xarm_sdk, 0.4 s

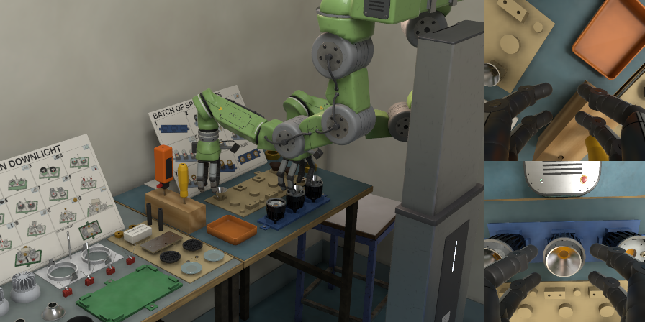R 348 4 94, 0 0 -100, 0 100 0, 58, tips 18 -37 147, 18 37 146, -18 37 147, -18 -37 147. L 512 216 114, 0 0 -100, -57 82 0, 27, tips 19 22 147, 18 -22 146, -18 -22 147, -18 21 147. Base. Camera -807 1560 995, 61 -69 -39, -75 -66 0
right.set_servo_cartesian([347.6, 3.9, 94.1, 180.0, 0.1, 180.0])
right.set_gripper_position(390)
right.move_thumb(18.5, -37.3, 146.7)
right.move_index(18.4, 36.6, 146.4)
right.move_middle(-18.4, 36.6, 146.6)
right.move_ring(-18.4, -36.8, 146.6)
left.set_servo_cartesian([511.6, 215.7, 113.8, 179.9, -0.1, -145.3])
left.set_gripper_position(185)
left.move_thumb(18.5, 22.0, 146.7)
left.move_index(18.4, -21.5, 146.2)
left.move_middle(-18.4, -21.9, 146.5)
left.move_ring(-18.4, 21.3, 146.6)
base.move(0.0, 0.0, 0.0)

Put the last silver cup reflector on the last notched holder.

right.set_servo_cartesian([347.5, 3.8, 97.7, 180.0, 0.1, 180.0])
right.set_gripper_position(393)
right.move_thumb(18.7, -38.1, 146.1)
right.move_index(18.4, 37.9, 146.1)
right.move_middle(-18.4, 37.9, 146.2)
right.move_ring(-18.4, -37.2, 146.7)
left.set_servo_cartesian([526.3, 190.8, 105.4, 180.0, -0.2, -153.0])
left.set_gripper_position(188)
left.move_thumb(18.5, 22.2, 146.7)
left.move_index(18.4, -21.7, 146.5)
left.move_middle(-18.4, -21.6, 146.6)
left.move_ring(-18.4, 21.7, 146.7)
